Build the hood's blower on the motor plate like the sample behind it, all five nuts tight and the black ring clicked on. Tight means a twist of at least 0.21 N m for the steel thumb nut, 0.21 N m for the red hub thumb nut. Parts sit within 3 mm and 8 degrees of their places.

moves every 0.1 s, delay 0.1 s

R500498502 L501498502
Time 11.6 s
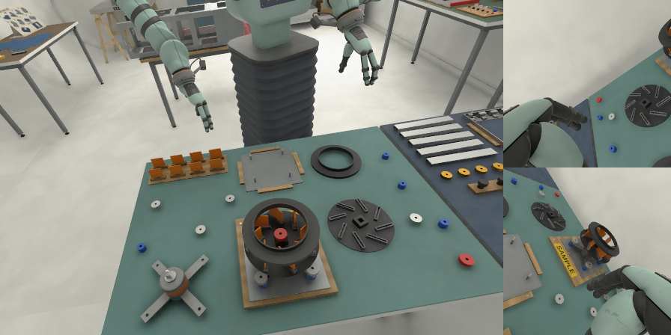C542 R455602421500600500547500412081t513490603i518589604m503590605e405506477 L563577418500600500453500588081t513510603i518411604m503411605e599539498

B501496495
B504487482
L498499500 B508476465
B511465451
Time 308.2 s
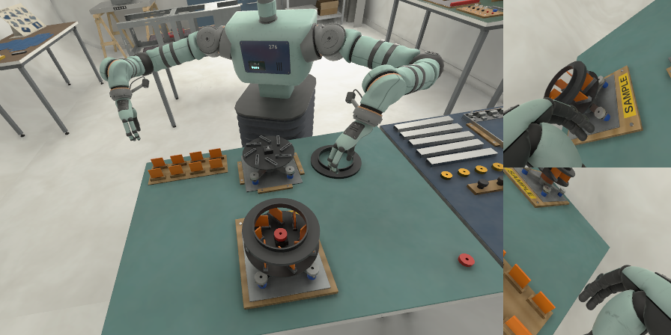C542 R393616432500600500517500401041t513512604i520566605m506567605e379591525 L549615375500600500576500564046t512490605i520431605m506431605e620586438

hold
hold
R500498501
R501497501e499502498 L501497501e499502498
R501497502e498504497 L501497501e500504497
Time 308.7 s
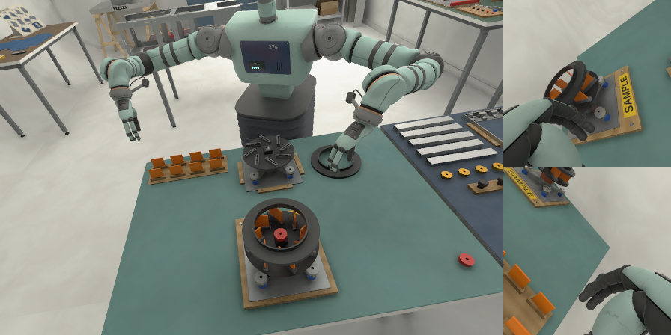C542 R393615432500600500517500401041t513512604i520566605m506567605e379591524 L549615375500600500576500564046t512490605i520431605m506431605e620586438

Re497507496 Le500506496
Re496508496 L500497501e500507495
Re496508495 Le500508495
Re496509495 Le500508495
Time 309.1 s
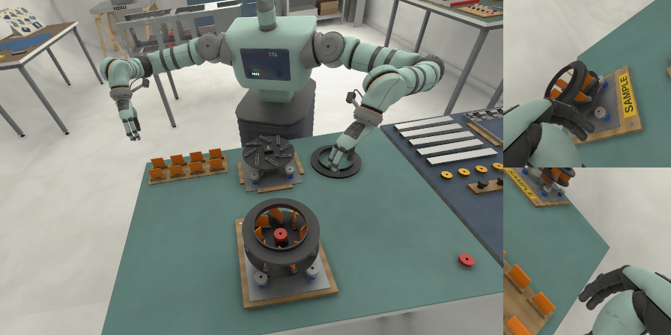C542 R393616432500600500517500401041t513512604i520566605m506567605e378593524 L549615375500600500576500564046t512490605i520431605m506431605e621588437

Re496509494 Le500508495
R500498501e497509494 L501499501e499508495
R500499501e498508495 Le499507496
Re498505496 Le499506496
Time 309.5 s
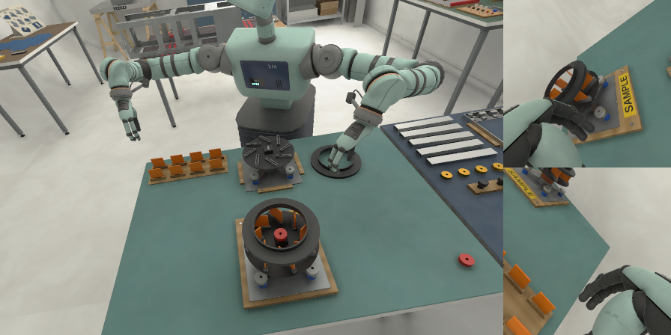C542 R393615432500600500516500401041t513512604i520566605m506567605e376597522 L549615375500600500576500564046t512490605i520431605m506431605e621591436

L501500502
R501499501
hold
hold
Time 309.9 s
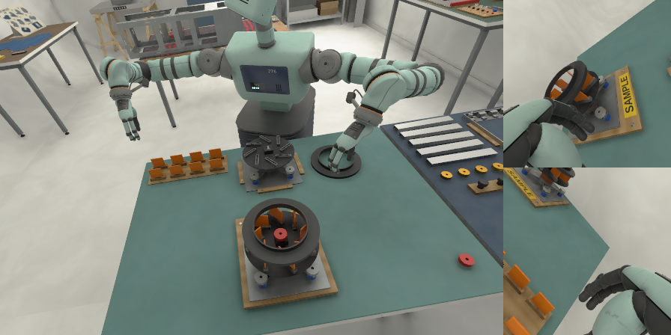C542 R393615432500600500517500401041t513512604i520566605m506567605e376598522 L549615375500600500576500564046t512490605i520431605m506431605e621592435

hold
L509503494500497500500
L519506486500494500500
L530511477500490500500
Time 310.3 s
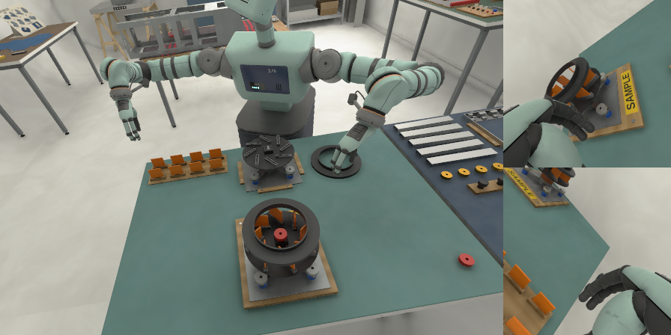C542 R393616432500600500517500401041t513512604i520566605m506567605e376598522 L552617373500600500574500567046t512490605i520431605m506431605e622592436

L539515471500487500500
L544517467500486500500
L546518465500485499500
R500499501 L546519465499484499500
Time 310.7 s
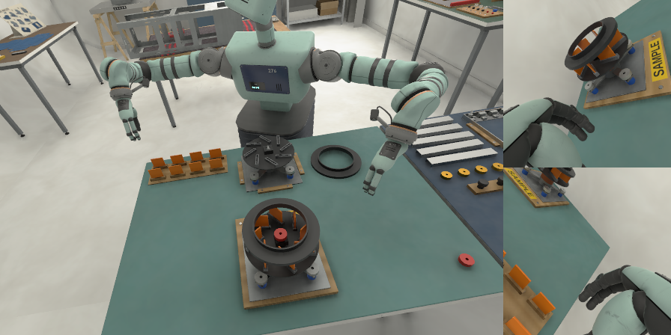C542 R393615432500600500517500401041t513512604i520566605m506567605e376598522 L569623360499600501560500580046t512490605i520431605m506431605e624593438

L545519465499485499500
L545518465499485499500
L546518465499484499500
L546519465499484499500
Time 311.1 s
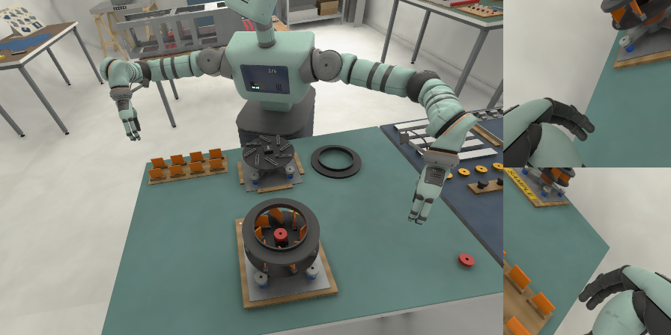C542 R393615432500600500517500401041t513512604i520566605m506567605e376598522 L589632345500600501541500591046t512490605i520431605m506431605e622599436

L544519466499485499500
L542521467499486499500
L538524470499487499500
L525524480500490499500
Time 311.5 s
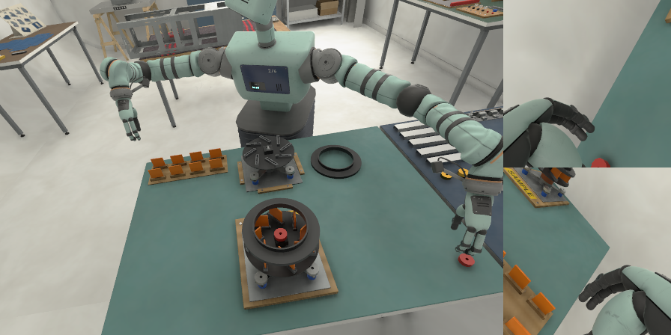C542 R393615432500600500517500401041t513512604i520566605m506567605e376598522 L609641331499600501520500598046t512490605i520431605m506431605e613604427

L512520491500495499500
L505509497499498499500
L501501500
hold
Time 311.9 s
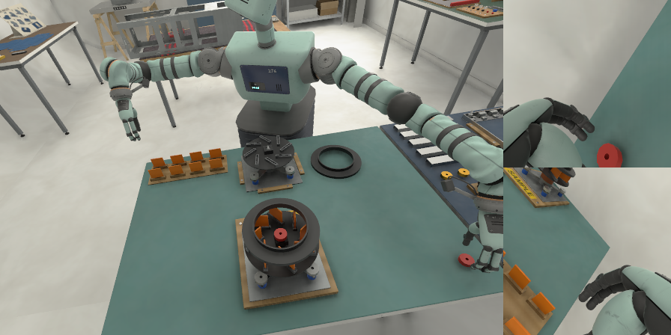C542 R393615432500600500517500401041t513512604i520566605m506567605e376598522 L615649326499600501513499599046t512490605i520431605m506431605e603606420

L499499502
Lt500496500i500503500m500503500
L499503502t500494500i500505500m500505500
L499507502t500494500i500505500m500505500
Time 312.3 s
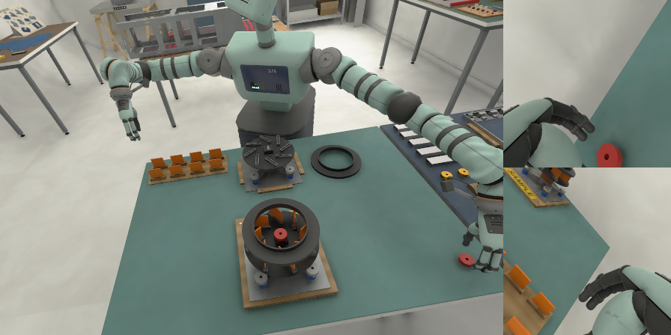C542 R393615432500600500517500401041t513512604i520566605m506567605e376598522 L614649326500600500513500599044t512489605i520432605m506432605e603606420

L500510502t500495500i500505500m500505500
L500510502t500496500i500505500m500505500
L499507502t500496500i500505500m500505500
L499504502t500496500i500504500m500505500
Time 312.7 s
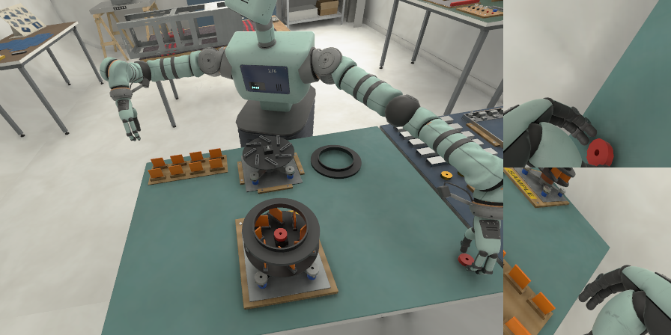C542 R393615432500600500517500401041t513512604i520566605m506567605e376598522 L614654326500600501513500599032t513483605i520439605m505438605e603608420

Lt500496500i500504500m500505500
Lt500496500i500504500m500505500
Lt500498500i500504500m500505500
Lt500499500i499500500m500501500
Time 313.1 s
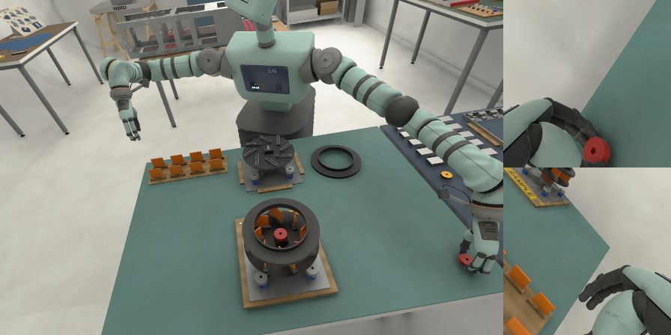C542 R393615432500600500517500401041t513512604i520566605m506567605e376598522 L614655326500600500513500599025t513480605i520443605m506443606e602608420

Lt500494499i499501500m500502499
Lt501489497i499502499m500503498
Lt501487497i500505499m500505498
L499498503t501489497
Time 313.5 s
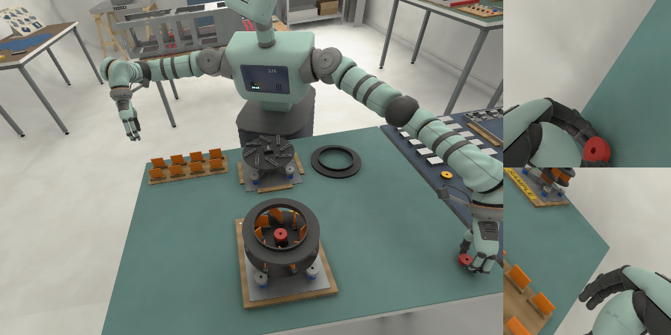C542 R393616432500600500517500401041t513512604i520566605m506567605e376598522 L614655326500600500513500599023t513479604i520443605m506443605e602608420

Li500506499m499507498
hold
Lt501490498
hold
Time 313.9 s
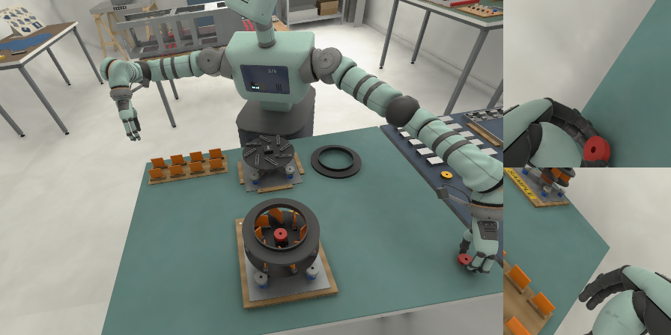C542 R393615432500600500517500401041t513512604i520566605m506567605e376598522 L614655326500600500513500599022t513478604i520443605m505444605e603609420

L498492504500501500500
L494483507499502500500
L485474514499505500500
L471469525500510500500
